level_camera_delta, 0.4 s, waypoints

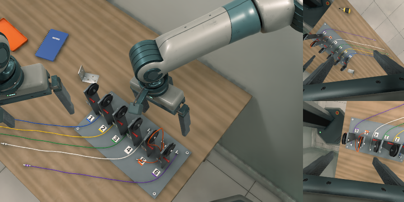R 4 804 320, 13 99 -10, -80 16 58, 128. L -283 651 274, 0 100 0, -97 0 -23, 128. Camera 1041, -4 91 42, 100 4 0

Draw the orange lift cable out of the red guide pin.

R495502495501507500500 L500500500500500500500
